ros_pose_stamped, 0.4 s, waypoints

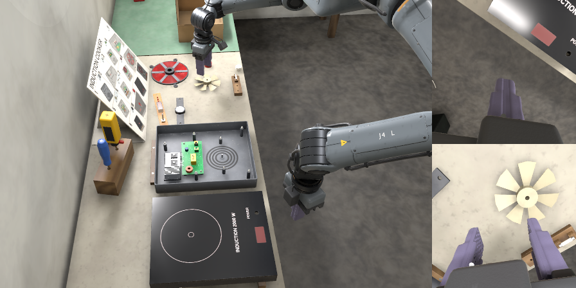R 221 -397 893, 0 0 -100, -68 -73 -1, 54. L 220 401 1014, 0 0 -100, 17 -99 0, 0. Base. Camera 595 902 1900, -21 -65 -73, -95 31 0
right_pose: {position: {x: 0.2209, y: -0.3968, z: 0.8934}, orientation: {x: -0.931, y: 0.364, z: 0.000, w: 0.003}}
right_gripper: {position: 0.0541}
left_pose: {position: {x: 0.2200, y: 0.4007, z: 1.0138}, orientation: {x: 0.996, y: 0.085, z: 0.001, w: 0.000}}
left_gripper: {position: 0.0000}
base: {forward: 0.0000, left: 0.0000, turn_left: 0.000}

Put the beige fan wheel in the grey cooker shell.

right_pose: {position: {x: 0.1990, y: -0.4317, z: 0.8433}, orientation: {x: -0.926, y: 0.377, z: -0.001, w: -0.001}}
left_pose: {position: {x: 0.2203, y: 0.4002, z: 1.0140}, orientation: {x: 0.996, y: 0.085, z: 0.002, w: 0.000}}
base: {forward: 0.0000, left: 0.0004, turn_left: 0.000}
